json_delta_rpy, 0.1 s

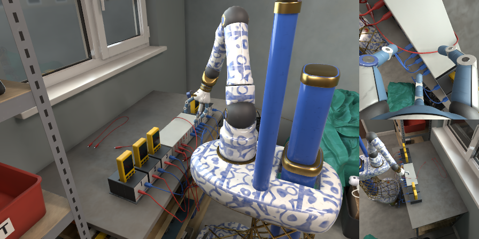R 354 -252 903, 30 17 -94, 48 -88 -1, 91, tips 0 -58 147, 45 26 147, -44 25 147. Base. Camera -129 816 1501, 42 -78 -47, -89 -46 -4

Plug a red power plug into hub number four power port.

{"arm": {"position": {"x": 3.7, "y": -3.0, "z": -2.4}, "rotation": {"roll": -2.4, "pitch": -0.8, "yaw": 1.8}, "grip": 0.51, "thumb": {"thumb_x": 0.0, "thumb_y": 2.5, "thumb_z": 0.0}, "index": {"index_x": -2.6, "index_y": -1.7, "index_z": -3.0}, "middle": {"middle_x": 2.9, "middle_y": -1.7, "middle_z": -4.0}}}
